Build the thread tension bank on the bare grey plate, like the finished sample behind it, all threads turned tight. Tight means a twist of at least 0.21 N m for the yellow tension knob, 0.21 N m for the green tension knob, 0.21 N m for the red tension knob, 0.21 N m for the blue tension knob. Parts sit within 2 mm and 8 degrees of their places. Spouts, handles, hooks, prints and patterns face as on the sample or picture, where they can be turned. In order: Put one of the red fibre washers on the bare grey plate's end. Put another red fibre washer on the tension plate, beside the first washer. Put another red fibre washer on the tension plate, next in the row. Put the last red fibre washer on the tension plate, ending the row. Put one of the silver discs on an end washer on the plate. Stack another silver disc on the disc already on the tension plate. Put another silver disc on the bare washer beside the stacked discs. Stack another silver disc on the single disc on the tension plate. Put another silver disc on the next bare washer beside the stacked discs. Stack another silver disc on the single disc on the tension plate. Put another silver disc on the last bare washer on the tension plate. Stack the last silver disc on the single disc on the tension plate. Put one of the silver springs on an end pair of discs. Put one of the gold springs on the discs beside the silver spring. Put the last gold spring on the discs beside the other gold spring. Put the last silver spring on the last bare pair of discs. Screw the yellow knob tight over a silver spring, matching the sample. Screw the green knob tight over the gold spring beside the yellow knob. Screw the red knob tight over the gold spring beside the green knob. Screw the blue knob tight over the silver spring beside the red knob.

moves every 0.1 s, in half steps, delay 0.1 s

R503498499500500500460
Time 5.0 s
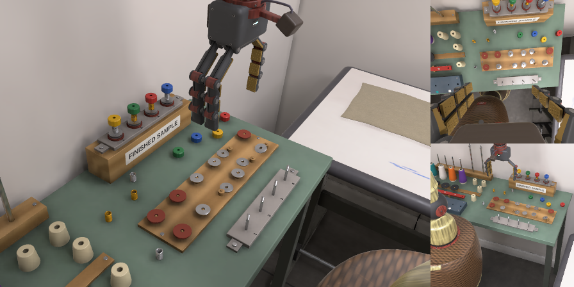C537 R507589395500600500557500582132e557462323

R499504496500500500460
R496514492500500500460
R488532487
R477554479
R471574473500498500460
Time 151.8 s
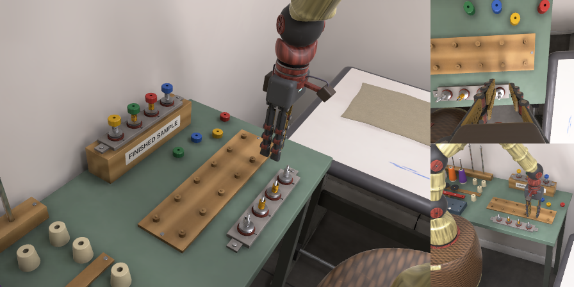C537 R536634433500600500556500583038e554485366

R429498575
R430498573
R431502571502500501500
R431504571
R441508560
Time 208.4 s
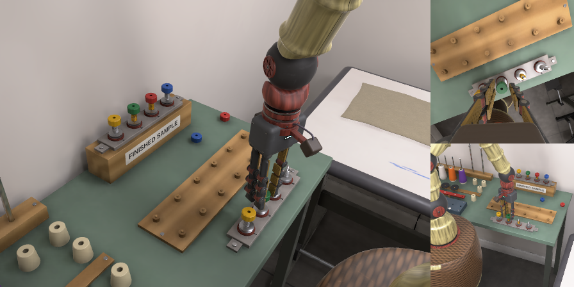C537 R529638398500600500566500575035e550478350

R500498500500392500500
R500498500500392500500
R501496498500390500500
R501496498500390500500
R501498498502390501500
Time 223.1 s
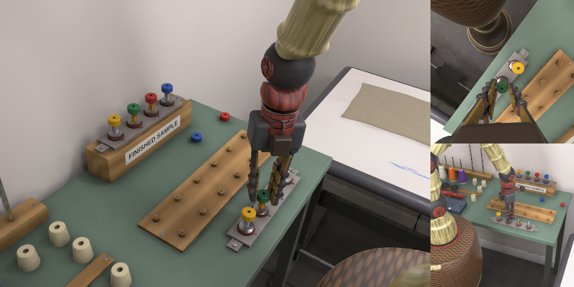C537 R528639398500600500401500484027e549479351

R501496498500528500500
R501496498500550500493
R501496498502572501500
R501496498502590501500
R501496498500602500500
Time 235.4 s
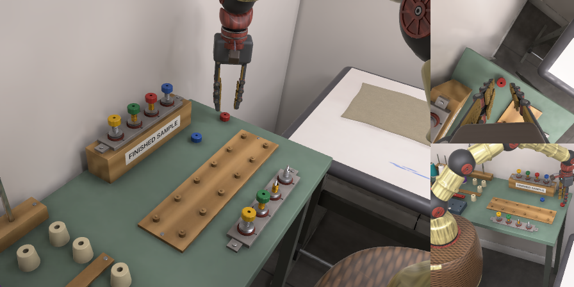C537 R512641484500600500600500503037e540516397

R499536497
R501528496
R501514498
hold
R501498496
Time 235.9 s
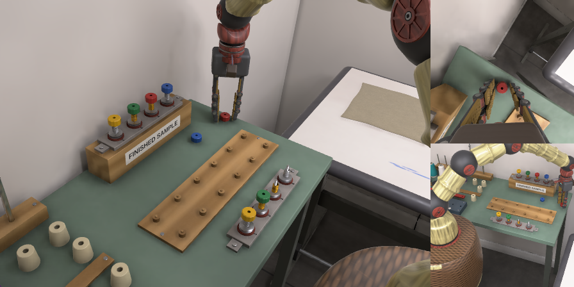C537 R512649484500600500600500503037e539521400

R501496498500500500484
hold
hold
hold
hold
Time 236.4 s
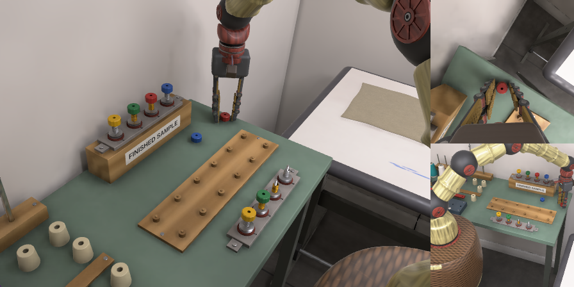C537 R512649484500600500600500503032e539521400

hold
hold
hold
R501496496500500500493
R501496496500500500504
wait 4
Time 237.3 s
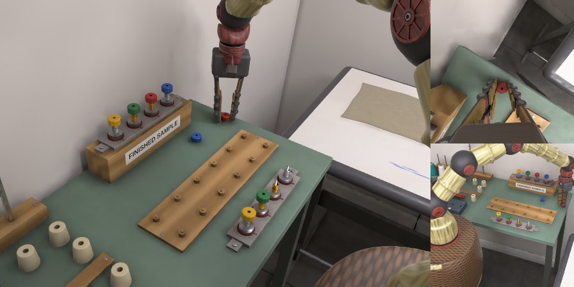C537 R512649484500600500600500503026e539521400

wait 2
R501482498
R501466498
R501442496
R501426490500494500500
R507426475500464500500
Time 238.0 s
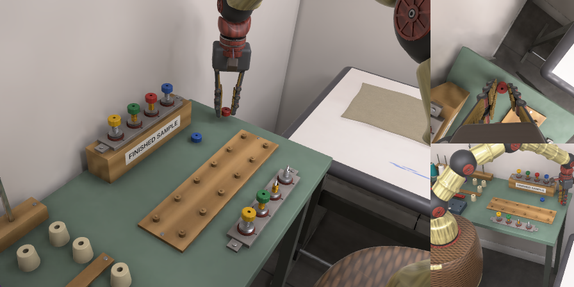C537 R512643484500600500600500503026e539517398

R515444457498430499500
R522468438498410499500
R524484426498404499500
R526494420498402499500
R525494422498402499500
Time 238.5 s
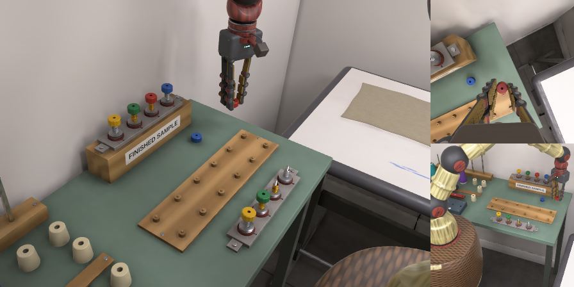C537 R516631471500600501579500562027e543502388

R528496421498402499500
R528498421498400499500
R526496420498400499500
R526496420498402499500
R526496420498402499500
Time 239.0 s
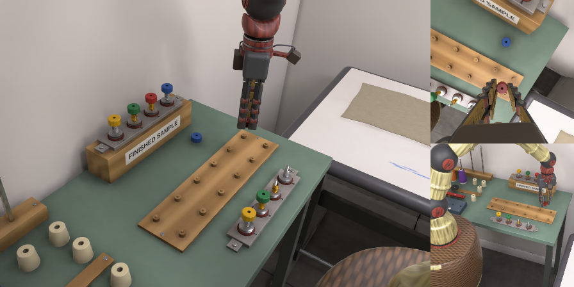C537 R524631448500600500487500599026e548489373

R526496420498402499500
R525496422500402500500
R528496421498400499500
R528496421498400499500
R525500422498406499500
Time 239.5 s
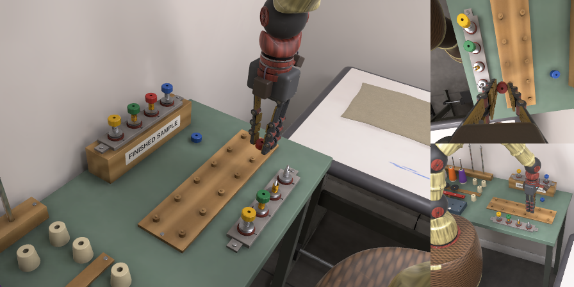C537 R530631429500600501417500556026e551482363

R524504426498426499500
R520508435498450499500
R516512455500474500500
R509512474
R504506489
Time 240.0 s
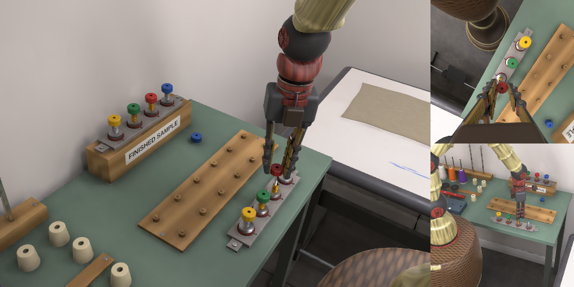C537 R536633412500600501400500500026e554478354

hold
R501496498
hold
hold
R501500498
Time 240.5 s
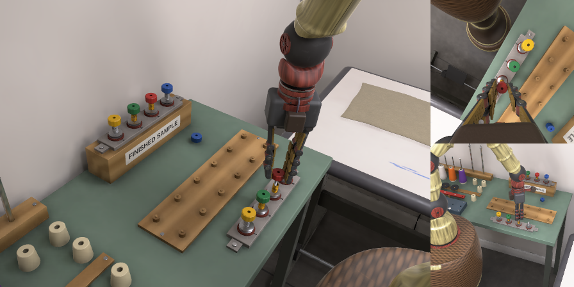C537 R537634410500600500400500500026e554478354

R500504500
R500506500
R501506498
R501504496
R501502496
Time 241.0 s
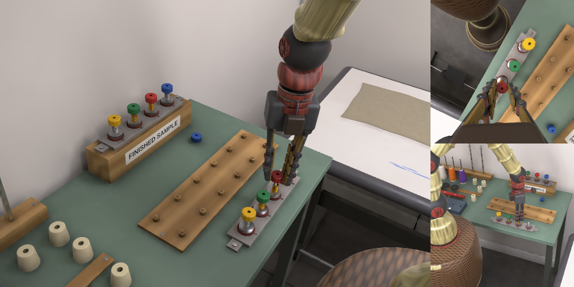C537 R537636411500600500400500500026e554479356

R501500498
hold
hold
hold
R501502496
R501506496500502500500
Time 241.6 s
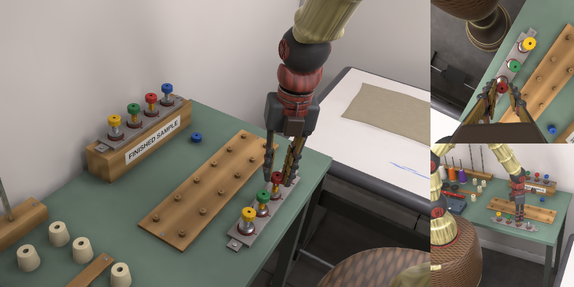C537 R537637411500600500400500500026e553480356

R501504498500514500500
R501502498500530500500
R501502498500550500500
R501502498500570500500
R501502498500590500500
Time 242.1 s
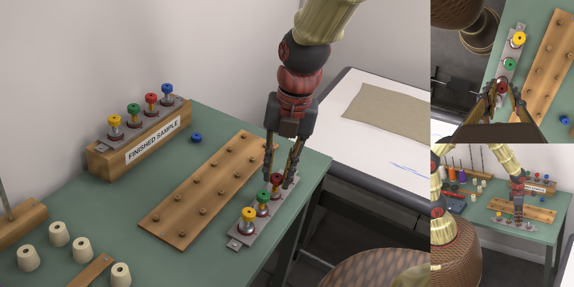C537 R537638411500600500404500529026e553480357

R501502498500604500500
R501502498500608500500
R501502498500610500500
R501502498500610500500
R501502498500610500500
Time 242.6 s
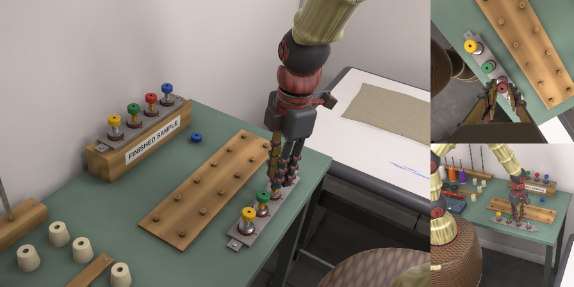C537 R537638411500600500470500595026e553480357

R503502499500610500500
R502502501502608501500
R503502499502608501500
R502502501500610500500
R503502499500610500500
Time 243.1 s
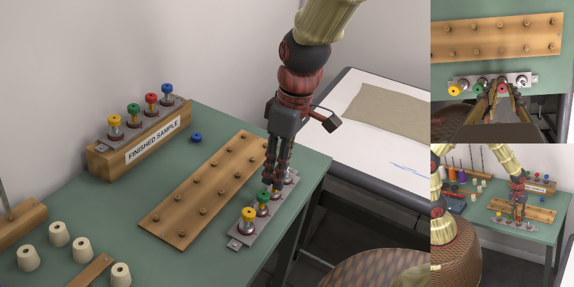C537 R537638411500600500565500576026e553480357

R503502499503610499500
R503502499503610499500
R503502499500610500500
R503502499500610500500
R503502499502610501500
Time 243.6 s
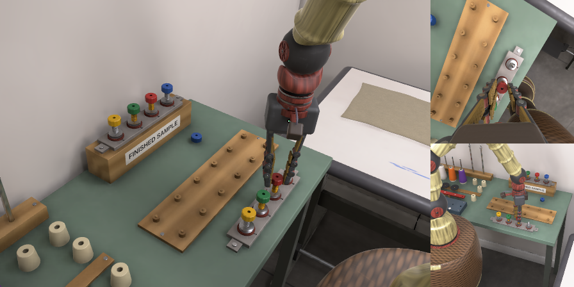C537 R537638411500600500599500483026e553481357

R503502499502608501500
R503502499501608498500
R503502499501610498500
R503502499500610500500
R503502499500610500500
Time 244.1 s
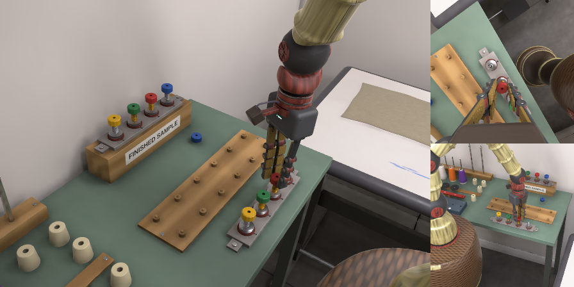C537 R537638411500600500537500407026e553481357

R503502499500610500500
R503502499501610498500
R501502498501608498500
R501502498500608500500
R503502499502602501510
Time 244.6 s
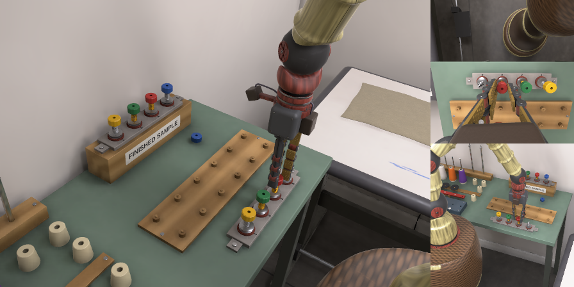C537 R537638411500600500440500420026e553481357

R503502499501566498509
R503500499500528500500
hold
hold
hold
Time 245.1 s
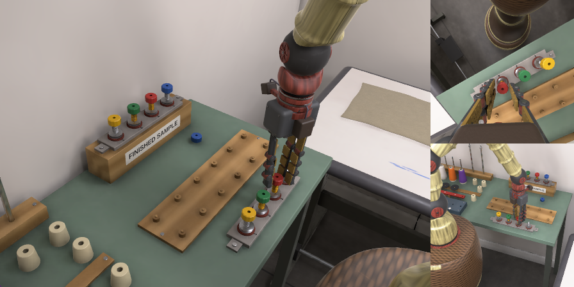C537 R537638411499600500413499450035e554481357

R499498496
hold
hold
R501496498
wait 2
R501496498501454498500
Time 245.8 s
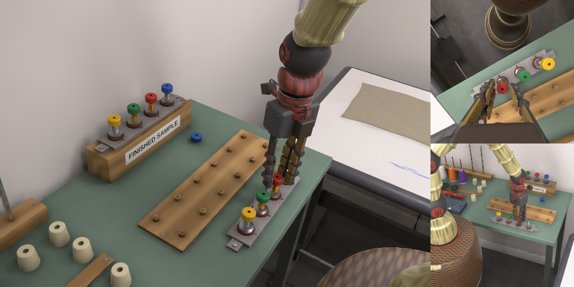C537 R537639411500600500413500450035e553481357

R501496498500408500500
R501498498500392500500
R503498497500392500500
R501496496500392500500
R501496498500390500500
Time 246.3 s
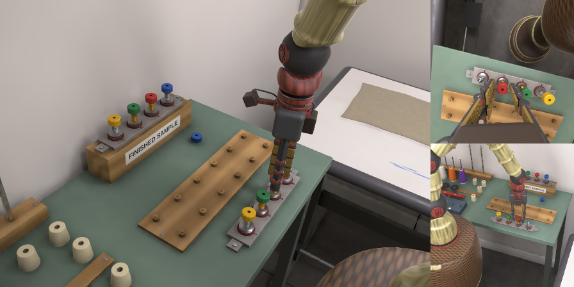C537 R537639411500600500481500402035e553481357

R501496498500390500500
R501498498500392500500
R501498498500392500500
R501496498500390500500
R501496498500390500500
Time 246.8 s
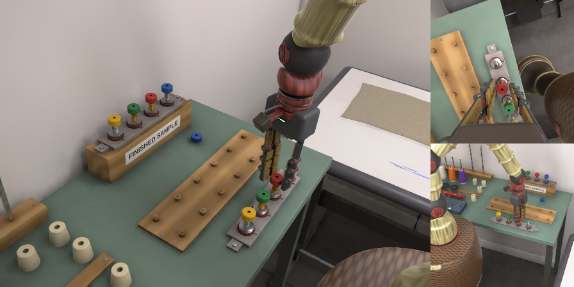C537 R537639411500600500575500433035e553481357

R501496498500392500500
R501498498500392500500
R501496498500390500500
R501496498500390500500
R499496497500392500500
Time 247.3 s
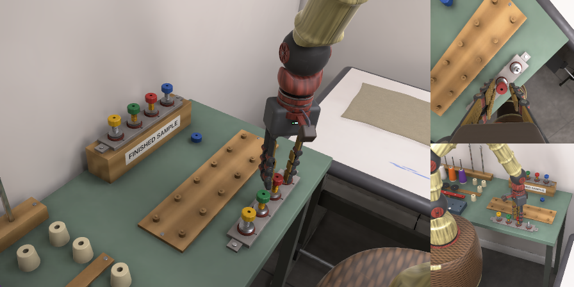C537 R537638411500600500595500530035e553481357

R499498497500392500500
R501498498500390500500
R501496498500390500500
R499496497500392500500
R499496497500392500500
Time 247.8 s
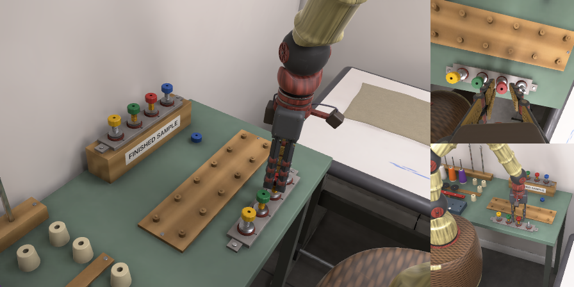C537 R537639411500600500513500599035e553481357

R499496497500392500500
R501496498502390501500
R501498496502390501500
R501498496500392500500
R501496496500392500486
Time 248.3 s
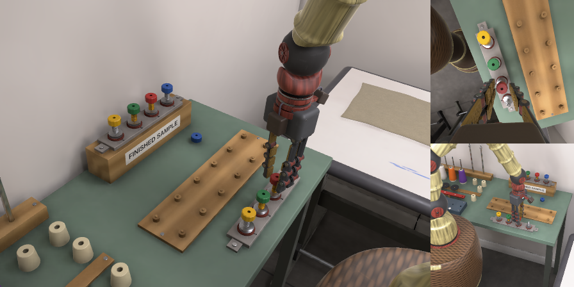C537 R537639411500600500421500562035e553481357

R501496496500390500500
R501496496500398500500
R499498497500436500500
R501498498
R501496496500508500500
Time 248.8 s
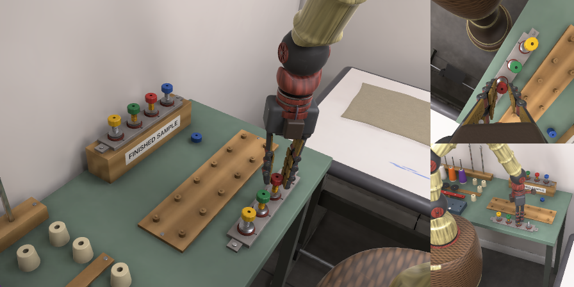C537 R537638411500600500400500496027e553481357

R501496496500528500500
R501496498500550500493
R501496498500572500504
R501496498500590500500
R501496498500602500500
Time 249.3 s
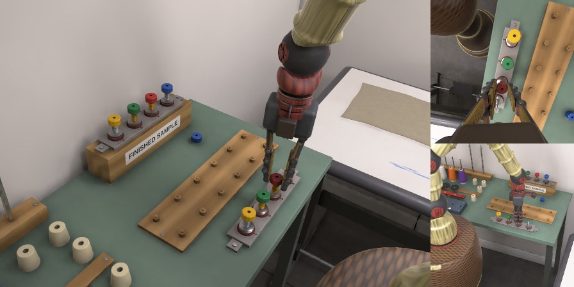C537 R537639411500600500408500540026e553481357

R501496498500608500500
R501496498501610498500
R501496498501610498500
R501496498500610500500
R501496498502610501500
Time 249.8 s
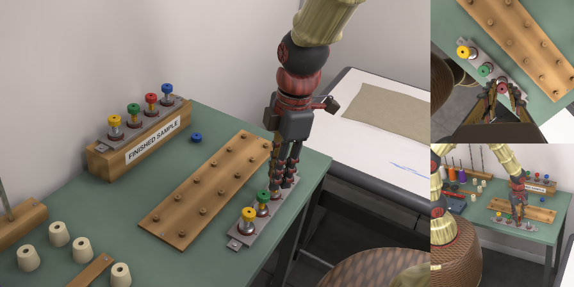C537 R537639411500600500486500599026e553481357

R500496500502608501500
R502496501500608500500
R502498501500610500500
R502496501502610501500
R503496499502610501500
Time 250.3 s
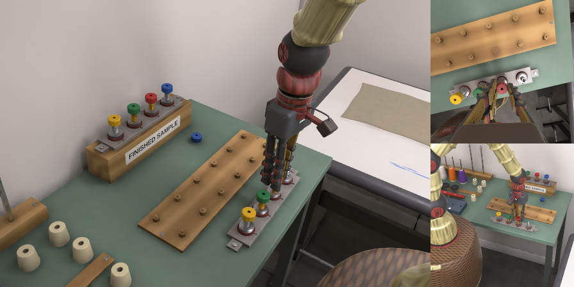C537 R537639411500600499578500562026e553481358

R503496499502610501500
R503496499500610500500
R503498499501610498500
R503498499503610499500
R503498499503608499500
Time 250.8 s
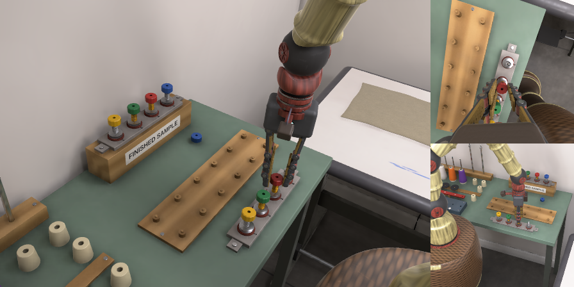C537 R537639411500600500593500464026e553481358

R503496499500608500500
R503498499500610500500
R503498499500610500500
R503498499501610498500
R503498499501610498500
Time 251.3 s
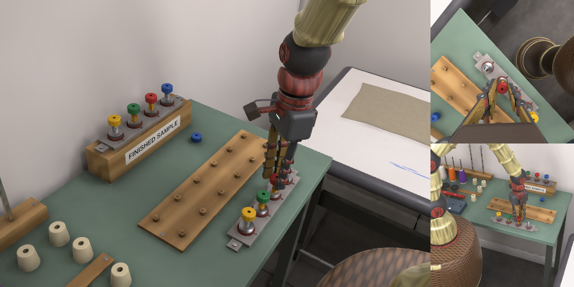C537 R537639411499600500517500401026e553481357

R503498499501608498500
R503498499500608500500
R503498499502610501500
R503498499501602498510
R503496499501566498509
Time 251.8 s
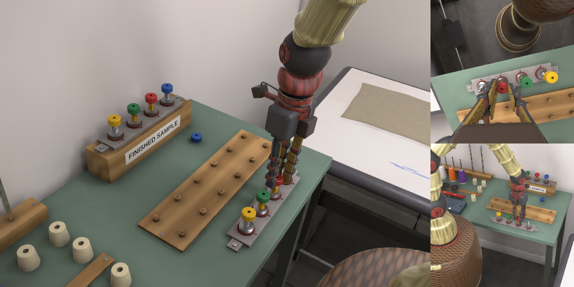C537 R537639411499600500424500435026e553481357

R503496497501526498500
hold
hold
R501498496
R499498497
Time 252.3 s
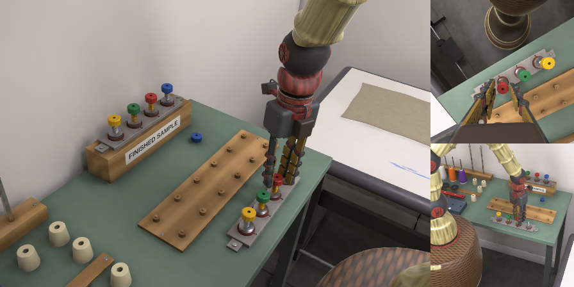C537 R537639411500600500412500452035e553481357

hold
hold
hold
R501496496500454500500
R501496496500408500500
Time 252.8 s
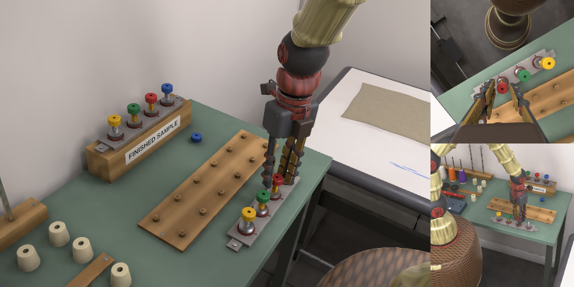C537 R537639411500600500415500448035e553481357

R501498498499392502500
R501498498499390502500
R503496499500390500500
R503496499500390500500
R501496498500390500500
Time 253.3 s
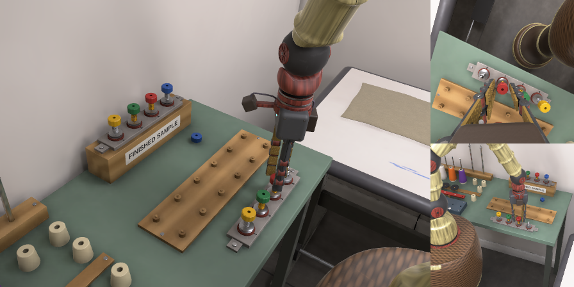C537 R537639411500600500501500400035e553481357

R501498498500390500500
R501496498500390500500
R501496498500392500500
R501496498500392500500
R501498498500390500500
